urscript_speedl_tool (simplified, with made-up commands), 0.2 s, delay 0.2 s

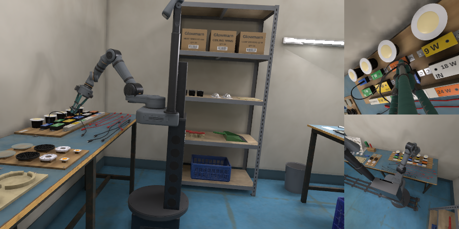R -700 296 1711, -41 87 -28, -16 23 96, 14. Base. Camera 1124, 1 16 99, 100 -6 0

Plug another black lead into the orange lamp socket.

speedl(in_tool([0.000, -0.009, -0.036, -0.04, -0.02, 0.04]), a=5)
rq_move(207)
set_base([0.000, 0.000, 0.00])
